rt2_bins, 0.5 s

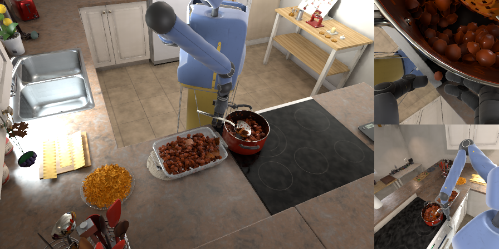R 408 127 26, 0 1 -100, 99 -13 0, 34, tips 0 -29 159, 15 28 160, -15 27 160. Base. Camera 1519 129 1093, -69 -12 -71, -21 98 4

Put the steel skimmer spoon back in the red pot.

0 129 127 111 128 128 128 198 128 128 128 128 128 128 128 128 128 128 128 128
